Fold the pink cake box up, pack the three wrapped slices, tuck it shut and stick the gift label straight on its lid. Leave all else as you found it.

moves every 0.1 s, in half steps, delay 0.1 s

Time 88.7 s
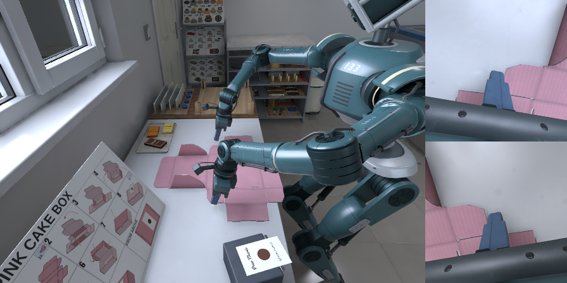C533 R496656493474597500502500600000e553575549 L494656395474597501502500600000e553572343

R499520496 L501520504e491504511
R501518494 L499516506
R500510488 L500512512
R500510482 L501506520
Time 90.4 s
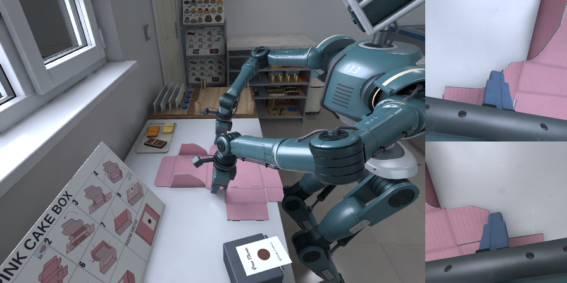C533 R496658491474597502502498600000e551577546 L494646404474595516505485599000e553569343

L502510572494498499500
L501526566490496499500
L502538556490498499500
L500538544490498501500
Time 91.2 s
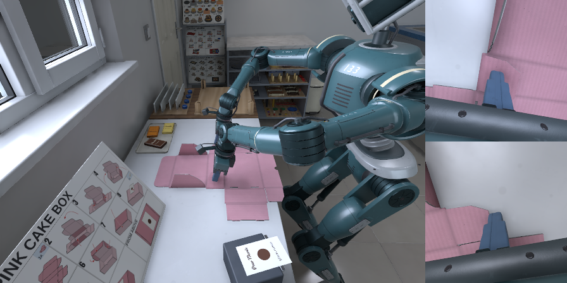C533 R496658491474597502502499600000e551577546 L495656424474596507503494600000e543574361

R500508488 L498512498
R500506486
hold
R500506486
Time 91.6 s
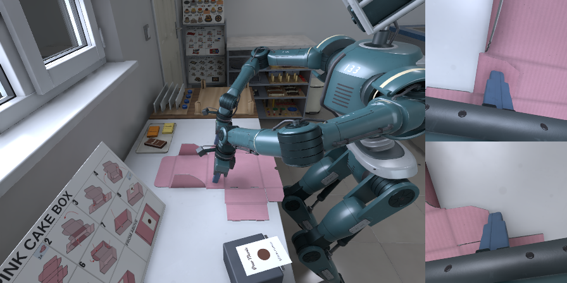C533 R496658491474597502502498600000e551577546 L495657424474596507503493600000e543575361

L500510500
hold
R500504488
R500500488
R500492488
R500480486492498499500
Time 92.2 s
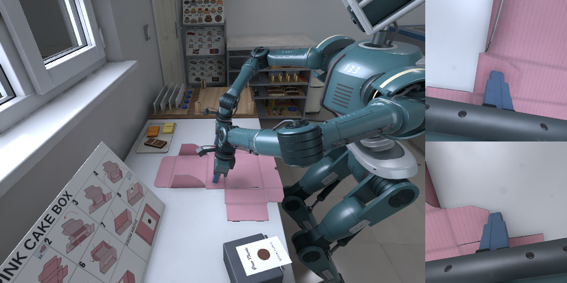C533 R496658491474597502502499600000e551577546 L495657424474596507503494600000e543575361

R498470484488496500500
R499466480484494500500
R498462474482494500500
R499464464480494501500
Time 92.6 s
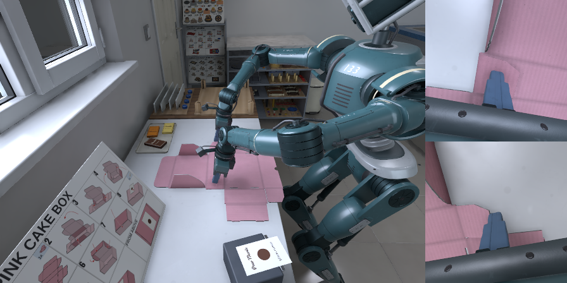C533 R496651489474596493499507600000e553574549 L495657423474596507503494600000e543575361

R498466456482496500500
R498476444
R499488432
R498510430504500499500
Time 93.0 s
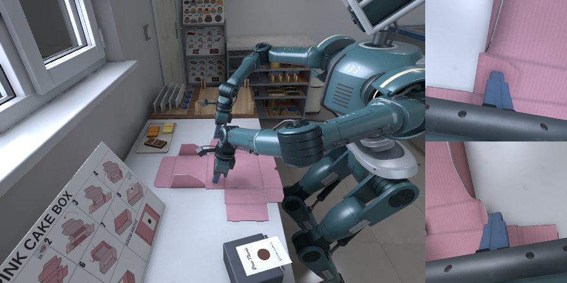C533 R496645478474596485498514599000e551573546 L495657423474596507503494600000e543575361

R497524436510502501500
R498536444512502500500e467508434
R500540456510502501500
R500538470
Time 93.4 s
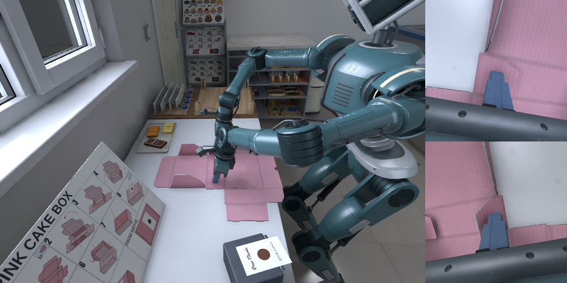C533 R496651466474596493499507600000e544575533 L495657423474596507503494600000e543574361

R500536482
R499530490
R499522496
R500512500
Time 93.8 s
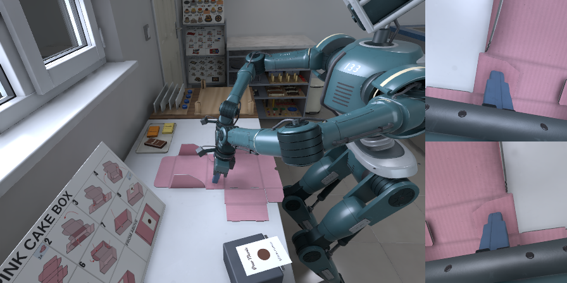C533 R496656464473596494499506600000e543578530 L495657423474596507503494600000e543574361

R500512500500500498500
hold
hold
R500484498502500498540 L502482500504492497500
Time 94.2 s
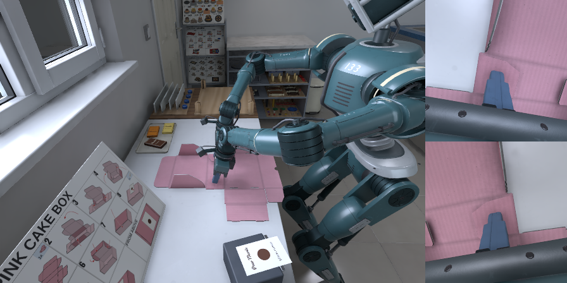C533 R496656464474596494500506600000e543578530 L495657423473596507503494600000e543574361

R503456495502500498540 L508452499508482497500
R518428487501502496540 L522424497511468494500
R542426482503502494540 L546422496513454488500
R571454472505500489540 L578452497515440480500
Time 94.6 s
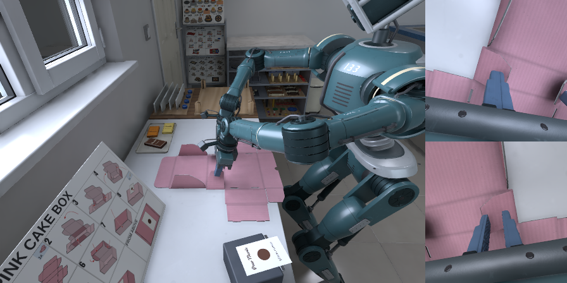C533 R500645462477597495500505600030e543572530 L500644423476597508481487597000e545568356

R594494467506500487540 L605488502516432472500e514494468
R596526467508502487540 L620508504516430470500e514506472
R581544471509502489540 L624510505516430468500e518508467
R548554483507502493535 L624510505516428468500
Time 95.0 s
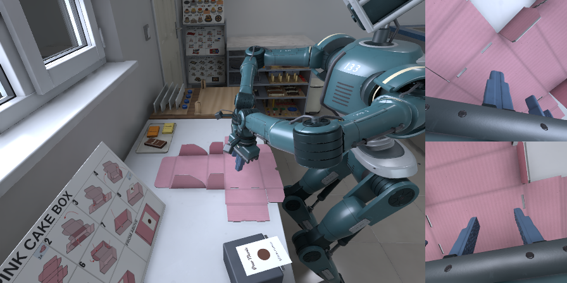C533 R517646456484599500501500600061e542572527 L520643424489599511440485578000e548568351

R519552493 L622508505516428468500
R504542499502500500500 L622508507516428468500
R500530500 L620510508516430470500
R498522500 L614518507514432470500
